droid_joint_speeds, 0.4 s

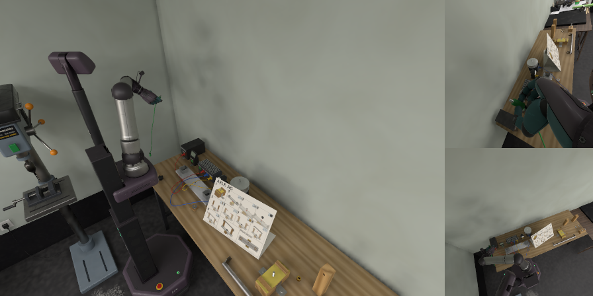R joints -40 11 30 89 127 -90 -3, 406 317 609, 71 27 -65, 14 -96 -25, 1, tips 18 35 106, 19 57 107, 6 45 63, -10 43 56, -22 42 51. Torso joints 859. Base. Camera -173 -1129 1229, 50 65 -57, 78 -62 -3

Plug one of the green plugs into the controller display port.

[-0.23, 0.16, 0.11, 0.04, 0.01, -0.03, 0.43, 1.00, 0.001, 0.000, 0.003, 0.000, 0.000, 0.000, 0.000, 0.000, 0.000, 0.000, 0.000, 0.000, 0.000, 0.000, 0.000, 0.000, 0.000, 0.000, 0.000]
